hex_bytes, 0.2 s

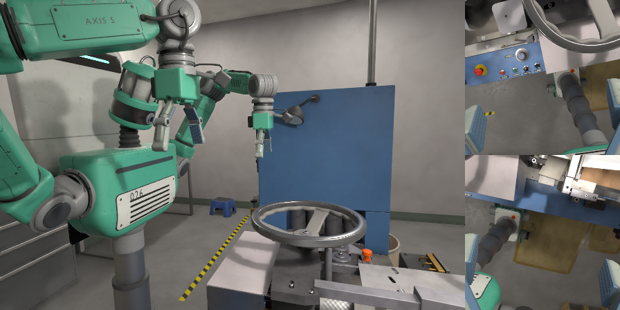R -94 48 494, 0 100 0, -33 0 -94, 116. L 97 121 870, 0 100 0, -32 0 -95, 116. Base. Camera 1444, 0 13 99, 100 4 0

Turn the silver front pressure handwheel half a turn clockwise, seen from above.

87A7AC88F8017FF7C758480B82F8507FE800747584800800800
